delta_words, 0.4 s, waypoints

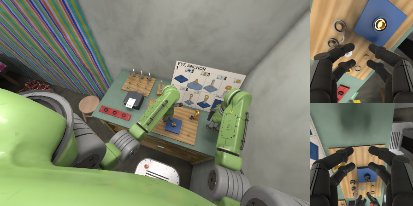R 325 663 257, -1 100 0, -37 -1 -93, 27, tips 18 -22 147, 18 22 147, -18 22 147, -18 -21 147. L 71 737 338, -1 100 0, 18 1 -98, 26, tips 18 21 147, 18 -21 147, -18 -19 146, -18 19 146. Base. Camera 845, 0 86 51, 100 0 0

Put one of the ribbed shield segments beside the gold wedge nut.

R away 2 tipaway 0 open 1t500500500i500500500m500500500r500500500 L left 85 up 5 away 85 tipnear 1 cw 29 open 1t500500500m500498501r500501501 B500500500
